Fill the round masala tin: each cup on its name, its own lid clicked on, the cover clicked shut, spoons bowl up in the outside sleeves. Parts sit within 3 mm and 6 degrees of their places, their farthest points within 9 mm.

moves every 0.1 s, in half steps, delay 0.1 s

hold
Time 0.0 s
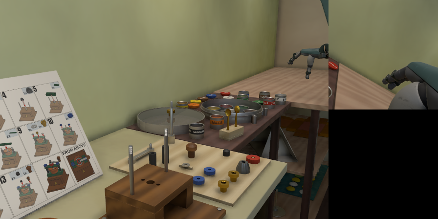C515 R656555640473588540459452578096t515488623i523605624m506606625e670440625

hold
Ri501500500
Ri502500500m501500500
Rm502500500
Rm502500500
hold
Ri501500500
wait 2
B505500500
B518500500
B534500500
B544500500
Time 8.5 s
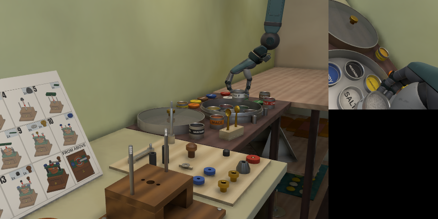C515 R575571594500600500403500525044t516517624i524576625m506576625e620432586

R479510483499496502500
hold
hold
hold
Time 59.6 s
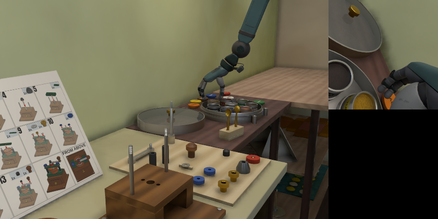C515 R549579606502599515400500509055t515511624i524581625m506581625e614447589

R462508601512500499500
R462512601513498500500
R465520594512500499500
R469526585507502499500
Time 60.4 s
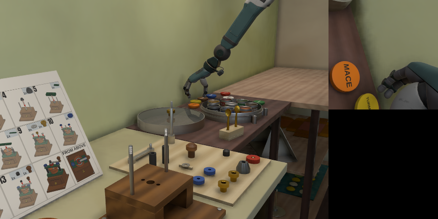C515 R536586639503597525401501510056t515511624i524581625m506582625e615466602

hold
hold
R502514501t500498500i500503500m500502500
R503526499
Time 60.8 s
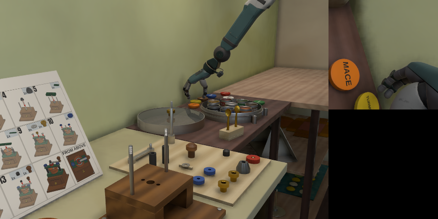C515 R535586640503597526401500510056t515511624i524582625m506582625e615467603

R503530499m500502500
R500522500
R500512500
hold
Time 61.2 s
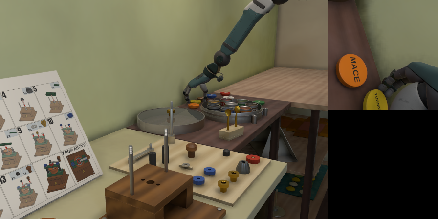C515 R536592640503597526401500510060t515509624i524584625m507584625e615472603

hold
R500502500t500505500i500495500m500495500
R500504500
Rt500505500i500495500m500495500
Rt500504500i500495500m500495500
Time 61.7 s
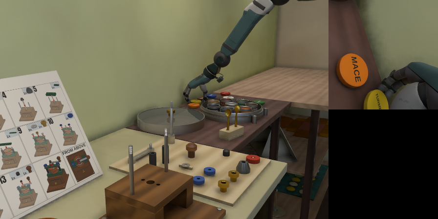C515 R535592640502597526401500510054t515512624i524582625m506581625e615473603

Rt500504500i500495500m500495500
Rt500499500i500495500m500501500
Ri500495500m500501500
R503500499i500495500
R504490495t500505500i500498500m500497500
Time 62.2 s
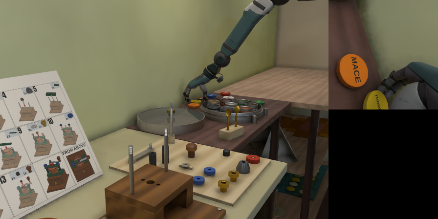C515 R535592639502597526401499510051t515513625i524578626m506579625e615473603

R506476487501498498500t501515498i499495499m500493498
R514458467500496500500t502525495i499492498m500489497
R523450444500494500500t502525495i499489498m500489497
R531452424500490500500t502524495i499487498m500487497
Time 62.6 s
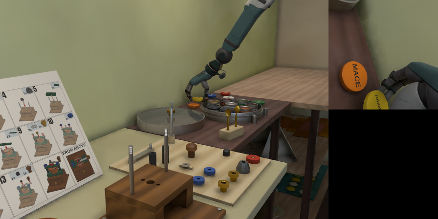C515 R538586635502597526400499508046t515516624i524578625m506577625e614466602

R534458412499488497500
R535466406499486497500
R537470402498486499500m499488497
R537480407500486500500
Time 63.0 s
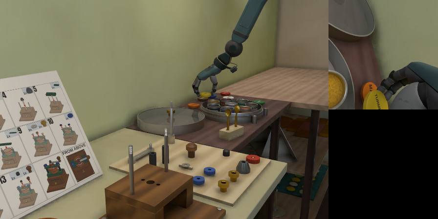C515 R544579620500597526400500501046t515516624i525577625m507577625e615451594

R531488417500488500500
R523502440498490499500
R511512463499494497500
R504514482
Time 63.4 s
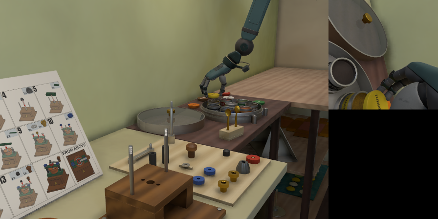C515 R551576602498597526400500492046t515516624i524577625m506577625e615444587

R501506494
hold
hold
R497506501t502529493i498485497m500486496
R496514503t503540488i497480496m500481494
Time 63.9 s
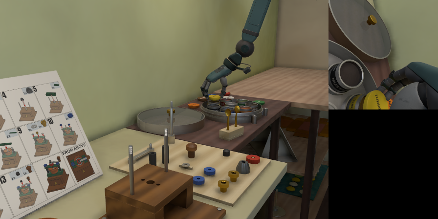C515 R552578601498597526400501491046t515516624i524577625m506577625e614445586

R499518502t503541486i497479495m500480493
R502516501t504542486i498478495m500479493
R500516500i498478495
R499518502
